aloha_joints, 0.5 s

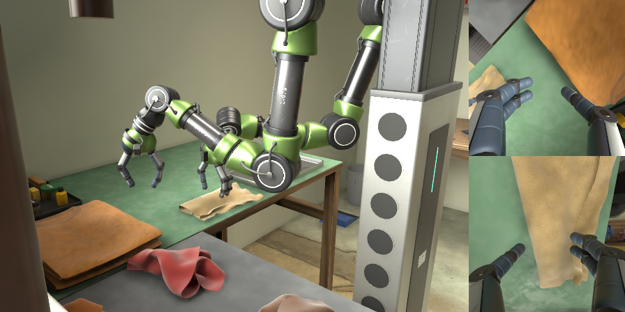R joints -53 12 91 -31 -78 -128, 424 147 42, -1 0 -100, -100 -1 1, 71, tips 0 -43 145, 12 44 147, -12 44 147. L joints 21 -2 123 -16 -85 -157, 445 394 132, 0 -1 -100, 68 74 -1, 44, tips 0 31 145, 12 -30 147, -12 -30 146. Torso joints 602. Base. Camera -468 974 534, 66 -69 -30, -72 -69 -1
[0.367, -0.028, 2.153, -0.286, -1.487, -2.749, 0.35, 0.000, 0.031, 0.145, 0.012, -0.030, 0.147, -0.012, -0.030, 0.146, -0.930, 0.210, 1.592, -0.545, -1.366, -2.233, 0.56, 0.000, -0.043, 0.145, 0.012, 0.044, 0.147, -0.012, 0.044, 0.147, 0.602, 0.000, 0.000, 0.000]

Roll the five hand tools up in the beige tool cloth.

[0.367, -0.028, 2.153, -0.285, -1.487, -2.749, 0.35, 0.000, 0.031, 0.145, 0.012, -0.030, 0.146, -0.012, -0.029, 0.146, -0.928, 0.204, 1.535, -0.549, -1.310, -2.207, 0.58, 0.000, -0.046, 0.145, 0.012, 0.045, 0.147, -0.012, 0.045, 0.147, 0.602, 0.000, 0.000, 0.000]
